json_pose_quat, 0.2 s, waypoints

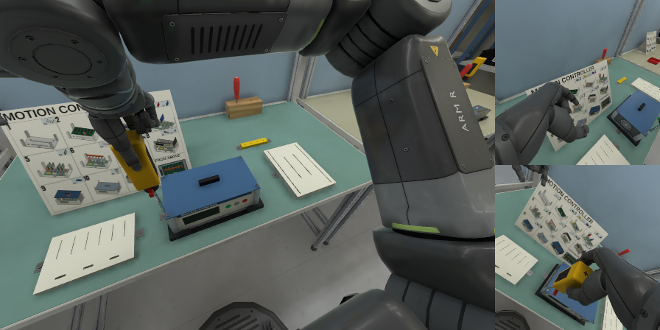R 387 55 293, -1 1 -100, 100 10 -1, 36, tips 17 21 124, 23 73 125, 6 72 126, -10 43 56, -22 42 51. L 547 314 305, -22 -60 -77, -94 34 0, 30, tips 15 -15 124, 15 -78 126, 6 -44 74, -10 -40 66, -22 -38 59. Base. Camera 100 -30 501, 65 -29 -70, -38 -92 3
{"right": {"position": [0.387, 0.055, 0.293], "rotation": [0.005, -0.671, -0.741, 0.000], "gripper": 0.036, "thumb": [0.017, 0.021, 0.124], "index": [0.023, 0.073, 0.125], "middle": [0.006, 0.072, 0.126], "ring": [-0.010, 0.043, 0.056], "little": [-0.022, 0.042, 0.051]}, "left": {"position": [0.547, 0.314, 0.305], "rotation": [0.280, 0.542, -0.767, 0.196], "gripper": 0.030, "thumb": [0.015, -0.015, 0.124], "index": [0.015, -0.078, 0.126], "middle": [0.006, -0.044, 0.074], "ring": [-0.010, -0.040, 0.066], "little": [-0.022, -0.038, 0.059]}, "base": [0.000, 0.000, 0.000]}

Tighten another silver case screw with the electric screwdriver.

{"right": {"position": [0.419, 0.056, 0.304], "rotation": [0.005, -0.718, -0.696, 0.001], "gripper": 0.021, "thumb": [0.017, 0.046, 0.118], "index": [0.022, 0.059, 0.123], "middle": [0.005, 0.062, 0.122], "ring": [-0.011, 0.043, 0.055], "little": [-0.021, 0.042, 0.051]}, "left": {"position": [0.546, 0.314, 0.305], "middle": [0.006, -0.044, 0.073], "little": [-0.021, -0.039, 0.059]}}
